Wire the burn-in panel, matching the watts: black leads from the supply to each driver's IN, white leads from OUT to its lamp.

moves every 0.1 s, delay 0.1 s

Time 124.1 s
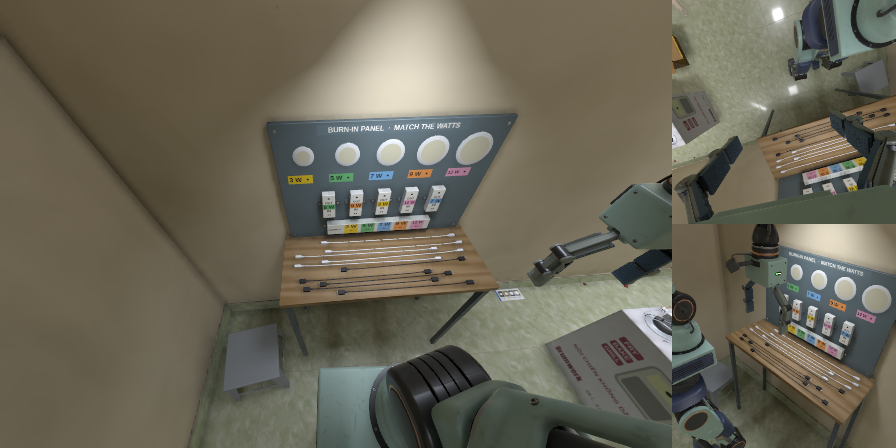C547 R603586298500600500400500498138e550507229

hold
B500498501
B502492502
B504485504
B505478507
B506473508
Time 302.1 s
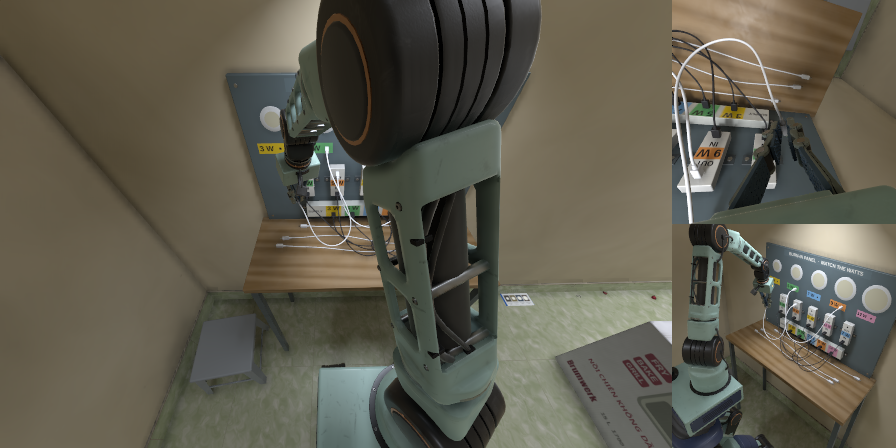C547 R470612387484592535409500458011e510509289

R508487518501518500500
R507489516500518500500
R504490513499518500500
R502492513499515500500
R501494514499511500500
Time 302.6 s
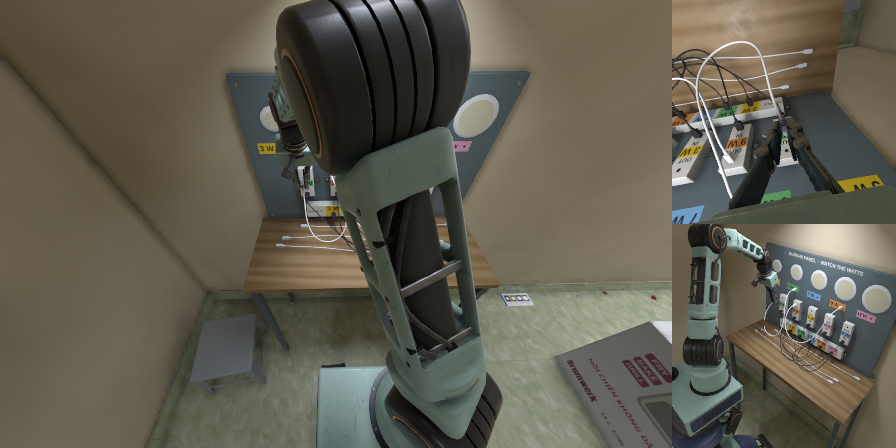C547 R473605396496592538400500491011e504512290

R500498514
R500500513
hold
R500500502
hold
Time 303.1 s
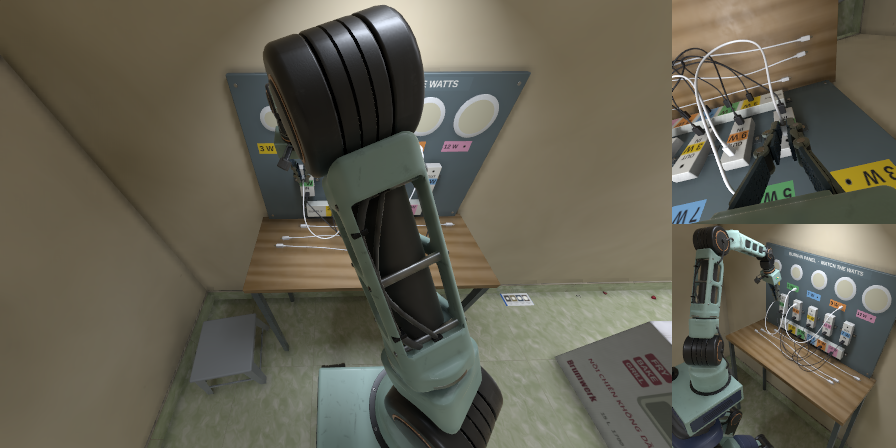C547 R474604402499593538400500497011e501515295

hold
hold
hold
R502501502
R503501505
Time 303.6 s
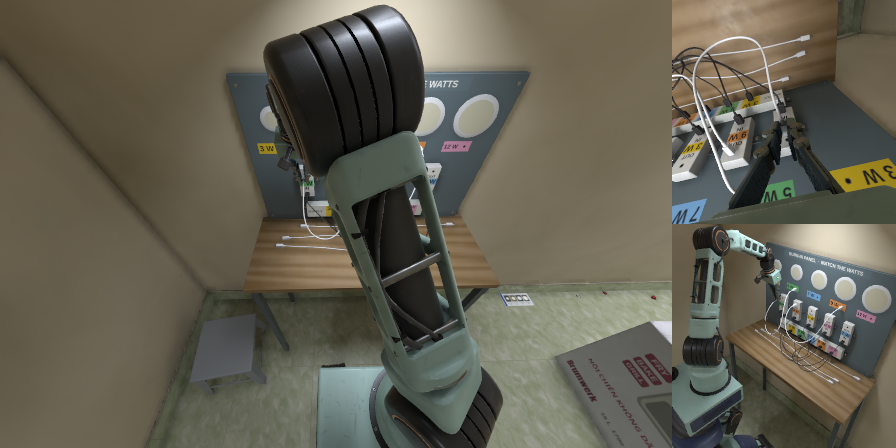C547 R474604402499593538400500497011e501515295

R502501508
R500500509
R499500509
R500500509
R500500510
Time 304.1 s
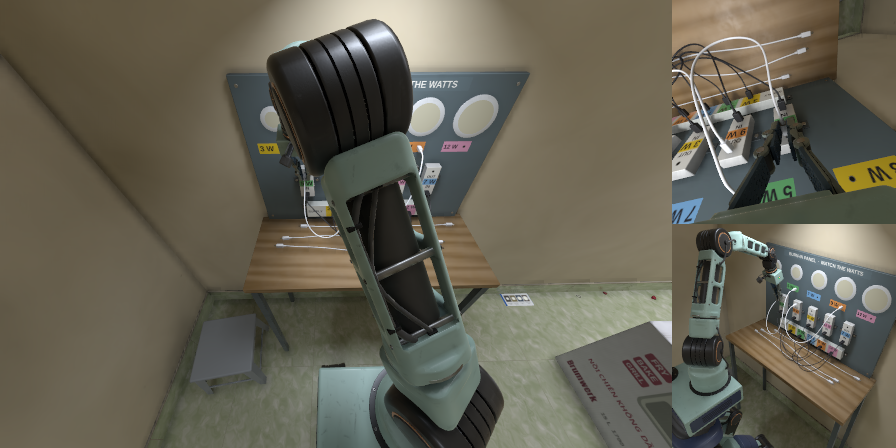C547 R474605405499593536400500497011e500517299

hold
hold
hold
R500501509
R500501512
R500501515502501500500
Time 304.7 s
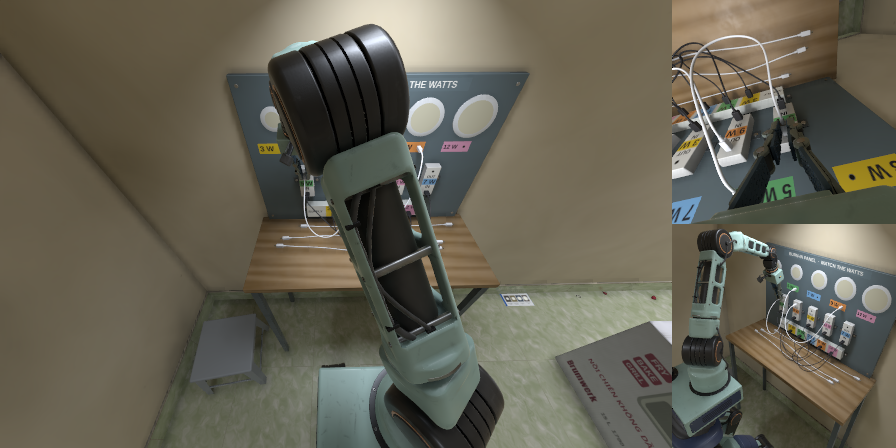C547 R474604406499593536400500497011e500518300

R500501516
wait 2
R500501513
R500501512
R500501507
R500501502
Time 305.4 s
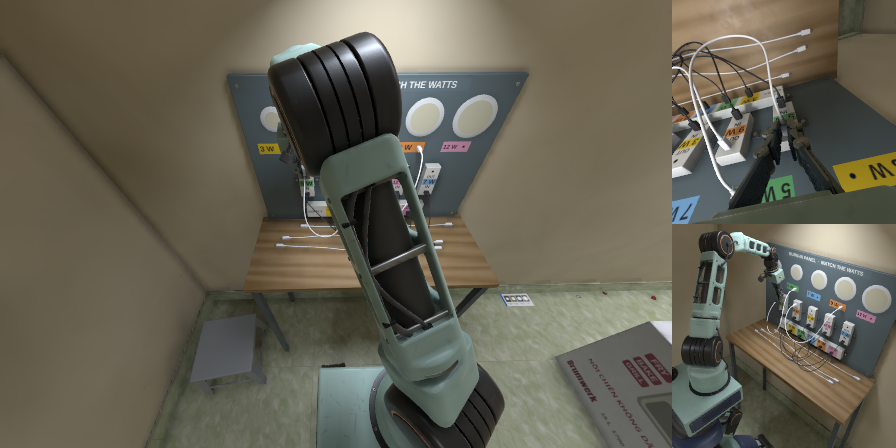C547 R474604407499594535400500498011e499519301

R501501501
R501501501
hold
hold
R500500501500500500510
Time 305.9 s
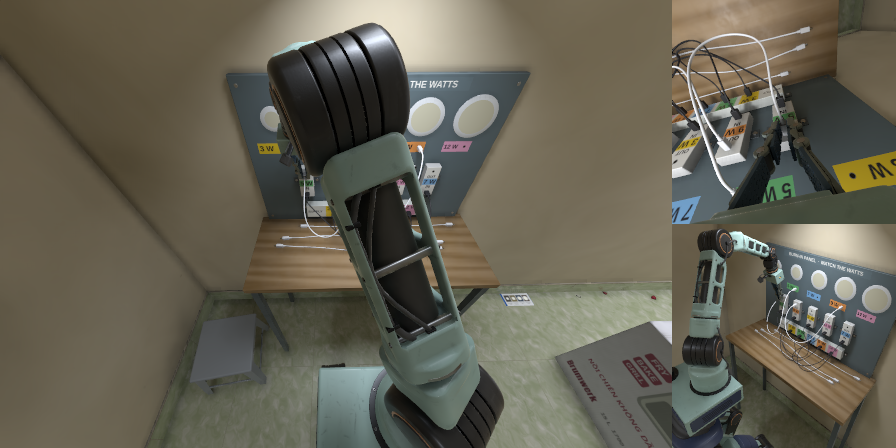C547 R474604406499593537400500498011e500518299

hold
hold
hold
R500496498
R500488495
